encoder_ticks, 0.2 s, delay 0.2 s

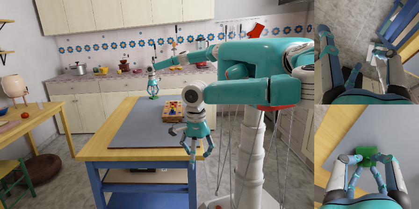R joints 45 75 -57 40 98 -75 -98, 411 -713 56, 0 0 -100, 34 94 0, 29, tips 0 -22 122, 22 0 122, 0 21 122, -22 0 122. L joints 69 63 -68 94 -93 85 9, 490 317 130, 0 0 -100, 81 -58 -1, 38, tips 0 25 123, 92 0 112, 0 -26 123, -96 0 109. Torso joints 519. Base. Camera 728 839 518, -20 -92 -34, -97 24 -9
2556,2904,1395,2505,3161,1190,931,29,0,-22,122,22,0,122,0,21,122,-22,0,122,2829,2763,1270,3116,994,3010,2152,38,0,25,123,92,0,112,0,-26,123,-96,0,109,519,0,0,2048

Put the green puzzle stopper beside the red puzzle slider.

2553,2901,1396,2503,3160,1194,932,23,0,-17,121,15,0,120,0,16,120,-16,0,120,2829,2763,1270,3116,994,3010,2152,38,0,25,123,96,0,108,0,-26,123,-96,0,109,519,0,0,2048
